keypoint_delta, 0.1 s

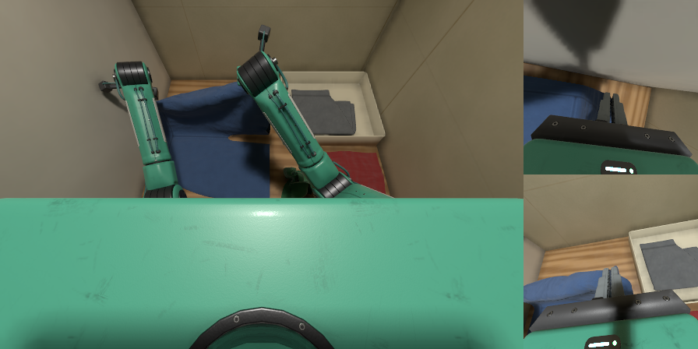R -10 447 536, -1 65 76, 100 0 1, 4. L -431 575 555, -34 86 37, 0 -40 92, 4. Base. Head 0 66. Camera 749, 0 91 40, 100 0 0

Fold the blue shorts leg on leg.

R501499484504500501495500501 L499500484500497507500501498 B500500500 E499500
